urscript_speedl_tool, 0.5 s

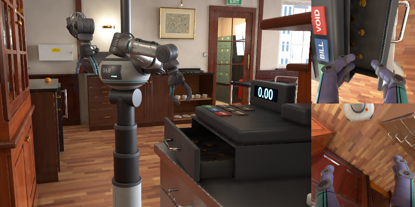R -267 64 1153, 0 100 0, 89 0 -46, 83, tips 0 -50 96, 8 49 97, -8 49 97. L 95 155 1017, 32 94 -8, -94 31 -15, 23, tips 0 18 96, 8 -17 97, -8 -17 97. Camera 338, 0 16 99, 100 0 0

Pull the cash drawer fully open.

speedl(in_tool([0.000, 0.000, 0.000, 0.00, 0.00, 0.00]), a=5) # right
rq_move(0) # right
set_thumb([0.000, 0.000, 0.000]) # right
set_index([0.000, 0.000, 0.000]) # right
set_middle([0.000, 0.000, 0.000]) # right
speedl(in_tool([0.096, 0.176, 0.039, 0.37, 0.16, 0.05]), a=5) # left
rq_move(184) # left
set_thumb([0.000, 0.000, 0.000]) # left
set_index([0.000, 0.000, 0.000]) # left
set_middle([0.000, 0.000, 0.000]) # left
